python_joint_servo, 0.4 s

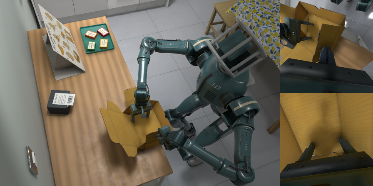R joints 97 19 -104 88 -79 72 -26, 479 -23 816, 0 14 -99, 100 4 0, 80. L joints 95 59 -86 109 -70 71 -122, 451 163 926, 11 -49 -86, -12 86 -50, 3. Torso joints 271. Base. Camera 795 597 2120, -24 -50 -83, -94 34 6
right.servo_j([1.691, 0.340, -1.815, 1.533, -1.386, 1.248, -0.461])
right.gripper.move(0.080)
left.servo_j([1.661, 1.023, -1.494, 1.901, -1.229, 1.231, -2.133])
left.gripper.move(0.003)
torso.move(0.271)
base.move(0.000, 0.000, 0.000)

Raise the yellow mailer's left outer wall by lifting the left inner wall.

right.servo_j([1.666, 0.339, -1.837, 1.537, -1.419, 1.213, -0.455])
left.servo_j([1.631, 1.137, -1.507, 1.842, -1.213, 1.247, -2.440])
left.gripper.move(0.056)
